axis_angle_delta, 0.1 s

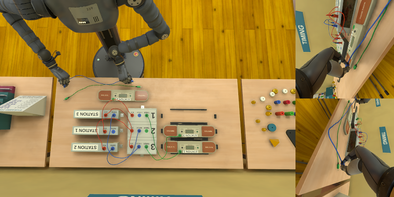R 298 -315 67, 60 -30 -74, 47 88 3, 0, tips 15 37 124, 16 59 126, 7 45 63, -10 42 56, -22 41 51. L 342 132 76, 30 58 -76, -93 37 -9, 1, tips 18 -36 123, 17 -58 125, 6 -45 62, -10 -43 56, -22 -42 51. Base. Camera 663 196 1261, -15 3 -99, 16 99 0

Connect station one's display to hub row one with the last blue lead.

right position: 2.8 2.3 3.8; rotation: 0.77 0.50 -0.41 7.4; gripper: 0.0; thumb: 0.2 1.3 -0.4; index: 0.2 -1.5 -0.5; middle: 0.0 0.0 0.0; ring: 0.0 0.2 -0.1; little: 0.1 0.0 0.0
left position: 2.2 0.1 3.7; rotation: -0.70 -0.32 0.64 11.7; gripper: 0.0; thumb: 0.1 -1.2 -0.4; index: 0.1 1.1 -0.4; ring: 0.0 0.0 0.0; little: 0.0 0.0 0.0
base: 0.0 0.0 0.0
